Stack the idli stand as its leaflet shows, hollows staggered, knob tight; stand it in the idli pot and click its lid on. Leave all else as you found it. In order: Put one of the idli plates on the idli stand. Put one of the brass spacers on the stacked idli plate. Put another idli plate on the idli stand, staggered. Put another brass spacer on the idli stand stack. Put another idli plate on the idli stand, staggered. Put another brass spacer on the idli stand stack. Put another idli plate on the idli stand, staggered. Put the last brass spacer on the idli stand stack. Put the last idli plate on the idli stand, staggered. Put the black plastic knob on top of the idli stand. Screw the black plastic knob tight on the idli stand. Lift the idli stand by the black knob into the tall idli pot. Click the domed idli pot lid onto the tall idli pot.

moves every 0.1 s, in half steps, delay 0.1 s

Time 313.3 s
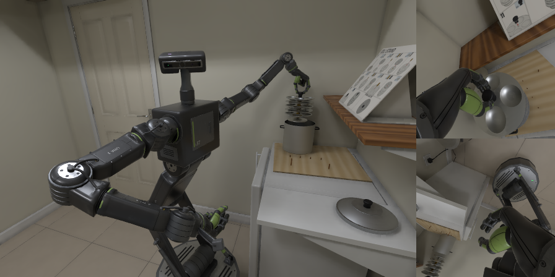C519 R511616395560494580497599510016t515531624i523563625m506563625r490540566l479539560e410565365 L644543581499600496401499513024t515473624i523435625m505433625r490457556l478458551e564544581

L520488532504476498500
L514486523504482498500
L508486514504488498500
L502486504504494498500
hold
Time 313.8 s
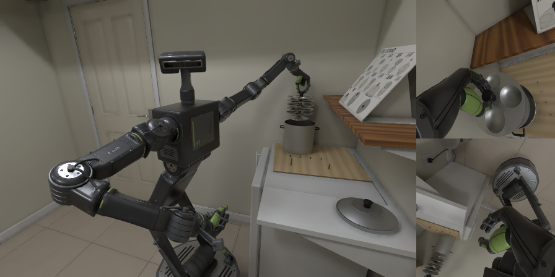C519 R511616395560494580497599510016t515531624i523563625m506563625r490540566l479539560e410565365 L649544590500600497400500495024t514473624i523435625m505433625r490457556l478458551e566540578

hold
hold
hold
hold
L493486496
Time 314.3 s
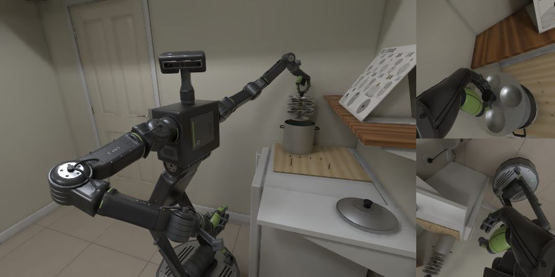C519 R510616395560494580497599510016t515531624i523563625m506563625r490540566l479539560e410565365 L649544589500600498400500494024t514473624i523435625m505433625r490457556l478458551e566540578

L492486495
L490486494
L492486495
hold
hold
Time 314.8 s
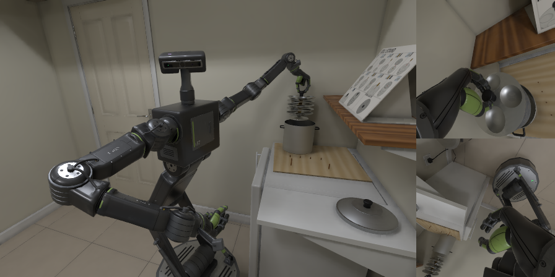C519 R510616395560494580497599510016t515531624i523563625m506563625r490540566l479539560e410565365 L649544589500600498400500494024t514473624i523435625m505433625r490457556l478458551e566541578

hold
hold
hold
hold
hold
